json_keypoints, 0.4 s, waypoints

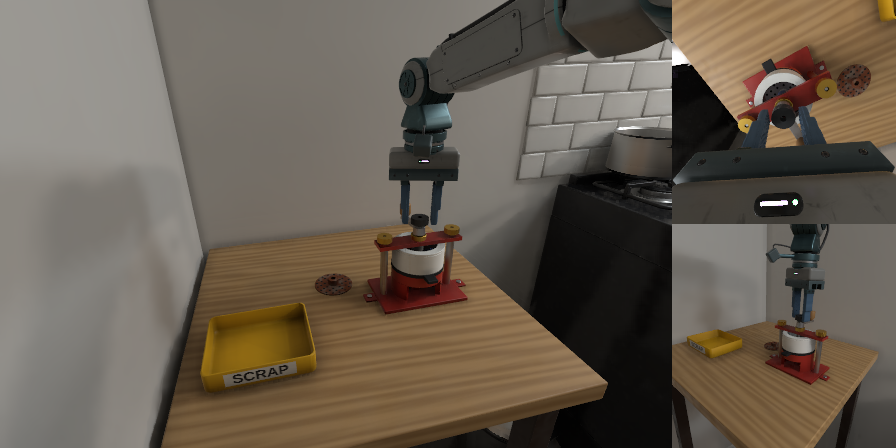R 625 -104 160, -1 0 -100, 38 93 -1, 39. Camera 93 159 407, 90 -18 -41, -22 -98 -4
{"arm": {"points": [625.7, -103.4, 280.3, 613.9, -131.1, 160.5, 636.1, -76.7, 160.2]}}

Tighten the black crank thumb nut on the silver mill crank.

{"arm": {"points": [625.2, -103.9, 280.0, 616.7, -122.9, 160.0, 632.2, -85.3, 159.9]}}
